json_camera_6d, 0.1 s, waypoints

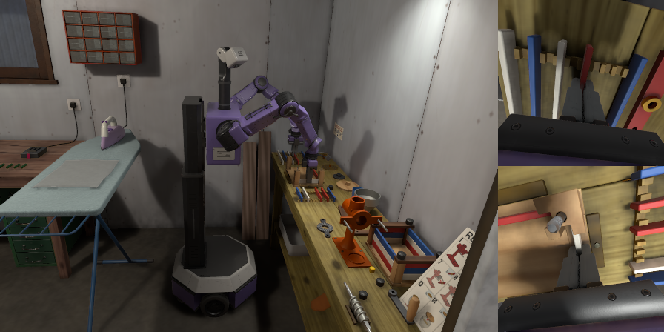R 320 73 1770, -4 93 38, 9 38 -92, 6. L 297 -81 2170, -4 92 38, 100 0 10, 6. Base. Camera 760, 4 -93 -38
{"right": {"position": [0.320, 0.073, 1.770], "rotation": [0.995, 0.003, 0.096, 0.088, 0.378, -0.921], "gripper": 0.006}, "left": {"position": [0.297, -0.081, 2.170], "rotation": [-0.088, -0.381, 0.921, 0.995, 0.002, 0.096], "gripper": 0.006}, "base": [0.000, 0.000, 0.000]}

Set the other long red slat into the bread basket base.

{"right": {"position": [0.320, 0.073, 1.772], "rotation": [0.995, 0.001, 0.096, 0.088, 0.382, -0.920], "gripper": 0.000}, "left": {"position": [0.297, -0.078, 2.171], "rotation": [-0.095, -0.380, 0.920, 0.995, -0.003, 0.102], "gripper": 0.000}, "base": [0.000, 0.000, 0.001]}
